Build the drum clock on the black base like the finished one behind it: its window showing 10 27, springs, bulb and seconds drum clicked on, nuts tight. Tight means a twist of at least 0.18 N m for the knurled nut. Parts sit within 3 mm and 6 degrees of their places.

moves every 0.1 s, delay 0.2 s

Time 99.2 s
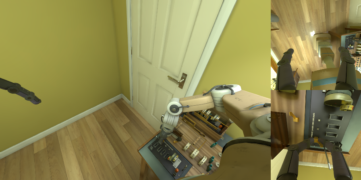C541 R548676333500600500424500435006t500488646i500511646e591574325 L421552293500600500587500550126t500575646i500426647e422482233 E470540

R500498499500500500500
R500499499
R500500499500501500500
R500502498
R499503498
R499504498
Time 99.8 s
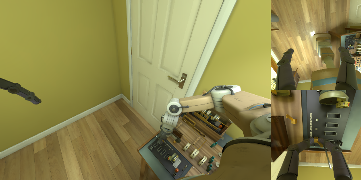C541 R548676333500600500422500437006t500488646i500511646e591574325 L421552293500600500587500550126t500575646i500426647e422482233 E470540

R500504499
R500504499
R500504498
hold
R500498499
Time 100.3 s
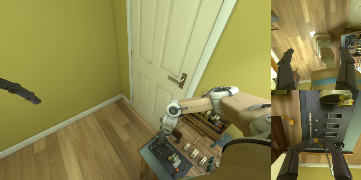C541 R548679332500600500422500437006t500488646i500511646e590576324 L421552293500600500587500550126t500575646i500426647e422482233 E470540

hold
hold
hold
hold
hold
Ri500484493
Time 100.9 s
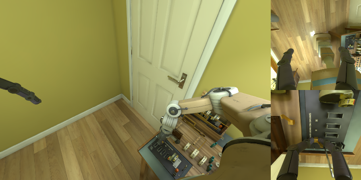C541 R548679332500600500422500437008t500487646i500512646e590576324 L421552293500600500587500550126t500575646i500426647e422482233 E470540

Rt500505498i500492497
Rt500499500i500501500
Rt500497500i500502500
Rt500496500i500504500
Rt500496500
Rt500498500i500503500
Rt500499500i500503500
Rt500499500
hold
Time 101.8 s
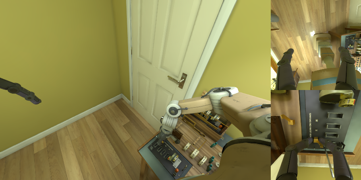C541 R548679332500600500422500437018t500482646i500517646e590576324 L421552293500600500587500550126t500575646i500426647e422482233 E470540

hold
R500497499
R500486499
R500473498
R500458497500499500500
R504450495500497499500
R512456487500493496500
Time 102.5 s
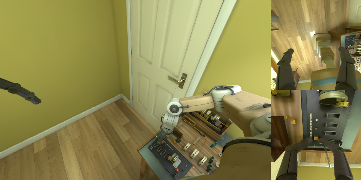C541 R548672332500600500422500437019t500482646i500518646e594571325 L421552293500600500587500550126t500575646i500426647e422482233 E470540

R522471477499487492500e505484504
R533488467498481489500e500486505
R541500459497476487500e496489506
R545506454496474486500e490494507
R546507454494474485500e485502507
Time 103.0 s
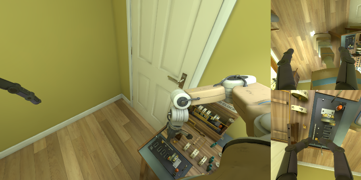C541 R560657322511599501439508421019t500482646i500518646e597562327 L421552293500600500587500550126t500575646i500426647e422482233 E470540

R545506456493475485500e484511504
R545507455492475485500e479518504
R541508458491478487500e479522500
R536510463491481488500e482526496
R524514476494487492500
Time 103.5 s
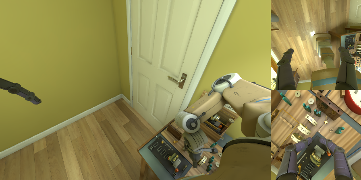C541 R585661298536593501485507401019t500482646i500518646e588568329 L421552293500600500587500550126t500575646i500426647e422482233 E470540

R511518487497493496500
R504512494
hold
hold
R499499499
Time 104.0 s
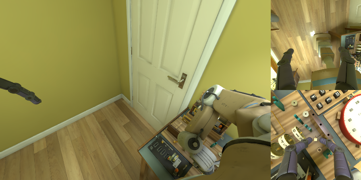C541 R594668290545589501502500400019t500482646i500518646e585576326 L421552293500600500587500550126t500575646i500426647e422482234 E470540

hold
R500500499
R500506499
R499513499
R499517499500499500500
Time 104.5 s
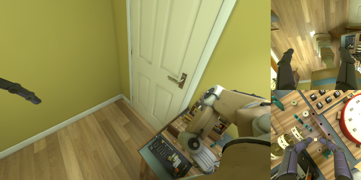C541 R594670290545589501501500400019t500482646i500518646e586577326 L421552293500600500587500550126t500575646i500426647e422482233 E470540

R499519499
R500519498e505511491
R500516499e509510490
R500508499e506505494
hold
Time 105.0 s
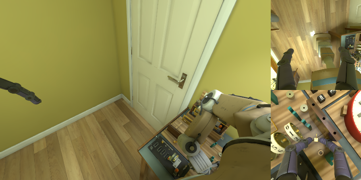C541 R594679290546589501502500400019t500482646i500518646e587582322 L421552293500600500587500550126t500575646i500426647e423482233 E470540

hold
Rt500504500i500496500
hold
Rt500504500i500496500
Rt500504500i500495500
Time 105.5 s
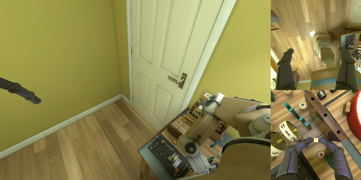C541 R594681290545589501502500400013t500485646i500515646e587582321 L421552293500600500587500550126t500575646i500426647e423482233 E470540

Rt500504500
Rt500499500i500499500
Rt500504498i500493497
Rt500508496i500487494
R500499499500499500500t500512495i500483492
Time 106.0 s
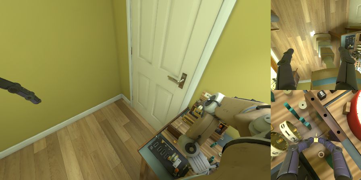C541 R594680290545589501502500400009t500486646i500513647e587582321 L421552293500600500587500550126t500575646i500426647e423482233 E470540

hold
hold
R499486498
R499473499501501500500
R497463502502505502500
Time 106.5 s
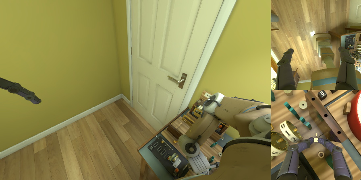C541 R594677290545589501503500400007t500488645i500511646e588582322 L421552293500600500587500550126t500575646i500426647e422482233 E470540

R494461504504511504500e511474511
R489470509507522507500e518469508
R485483514508531509500
R481492517508537511500
R479496519508542512500
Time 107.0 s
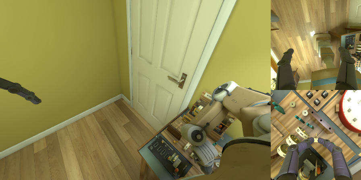C541 R589664294536593497473508404007t500488645i500511646e597568325 L421552293500600500587500550126t500575646i500426647e423482233 E470540

R478498519506544512500
R478498519503543511500
R478497520501544510500
R478497520499544509500
R479498519496544508500
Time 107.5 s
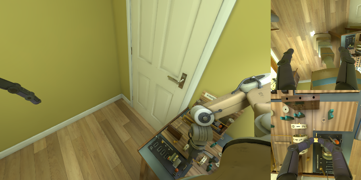C541 R577663305510599487411503455007t500488645i500511646e611558319 L421552293500600500587500550126t500575646i500426647e422482233 E470540

R479498519494544508500
R479498519491544507500
R479499519489543506500e497499503
R479500519487542504500
R480502518486539504500
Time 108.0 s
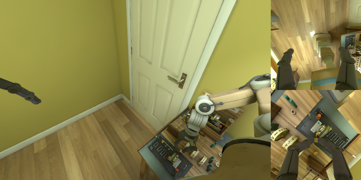C541 R565663315482596477407491535007t500488645i500511646e613556318 L421552293500600500587500550126t500575646i500426647e422482233 E470540

R485512513488530503500
R488522509491522502500
R494528504495513501500
R498526501498505500500
R499516499
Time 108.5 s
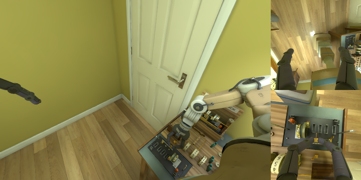C541 R557673322465589471437500577007t500488645i500511646e607563320 L421552293500600500587500550126t500575646i500426647e422482233 E470540

hold
hold
hold
R500499499500501500500
hold
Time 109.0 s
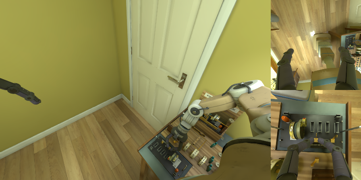C541 R557676322465589471437500577007t500488645i500511646e605566321 L421552293500600500587500550126t500575646i500426647e422482233 E470540

R500500499
R500502499
R500504499
R500504498
R500504498
